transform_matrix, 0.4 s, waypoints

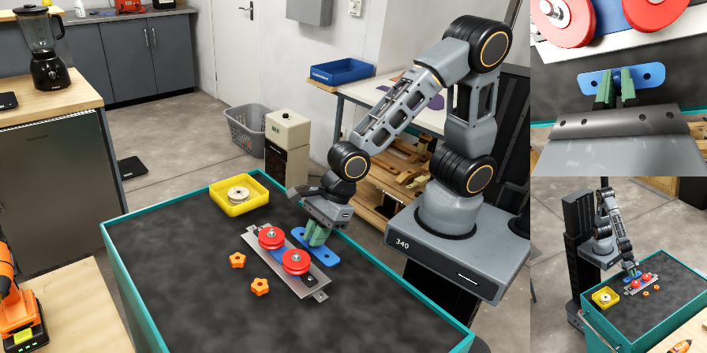R 448 -140 27, 39 -7 -92, -17 -99 0, 12. Base. Camera 975 249 598, -59 -61 -54, -72 69 0
matrix: 0.905 -0.171 0.389 0.448 -0.156 -0.985 -0.069 -0.140 0.395 0.002 -0.919 0.027; gripper: 0.012
base: 0.000 0.000 0.000

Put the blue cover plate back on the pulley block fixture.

matrix: 0.905 -0.170 0.389 0.460 -0.156 -0.985 -0.069 -0.142 0.395 0.001 -0.919 0.067; gripper: 0.000
